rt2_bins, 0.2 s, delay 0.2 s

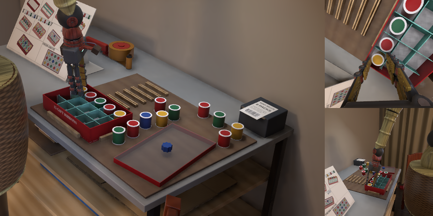R 476 2 74, 20 6 -98, -88 -42 -21, 45. Base. Camera -626 -1236 913, 69 54 -49, 65 -76 7

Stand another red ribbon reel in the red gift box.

0 133 130 127 129 127 127 168 128 128 128
